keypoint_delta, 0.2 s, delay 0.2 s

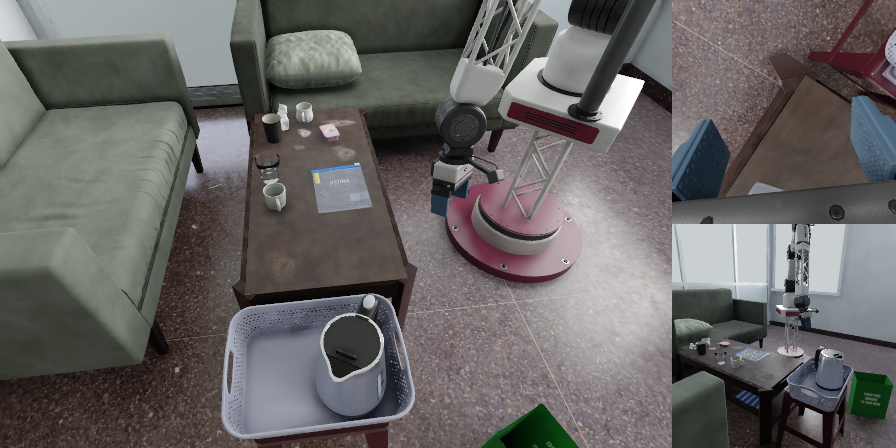R 259 617 646, 4 96 -26, -63 -18 -75, 94. Camera 872, -1 73 68, 100 1 0

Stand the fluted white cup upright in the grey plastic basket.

R468511562511498488488503510
